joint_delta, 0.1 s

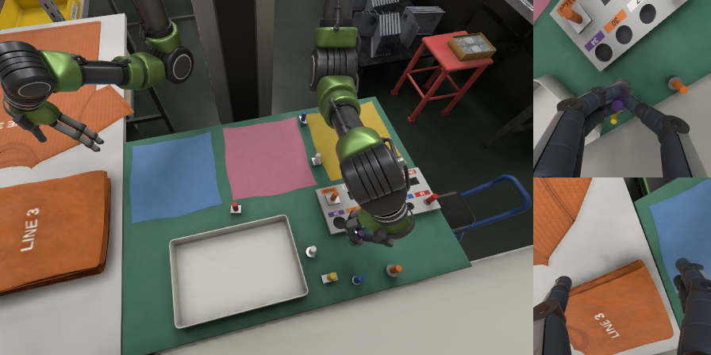R joints 47 -7 134 -36 -104 -133, 258 -498 149, 0 0 -100, 34 94 0, 126, tips 0 -75 146, 12 74 147, -12 74 147. L joints -13 28 84 -32 -90 -127, 654 145 128, -2 -3 -100, 68 73 -3, 2, tips 0 10 144, 12 -9 146, -12 -10 146. Torso joints 630. Base. Camera 758 -100 707, -45 11 -89, 23 97 0

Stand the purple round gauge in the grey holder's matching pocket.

L492444594498457489498t500489495i500510496m500510496 B500500500
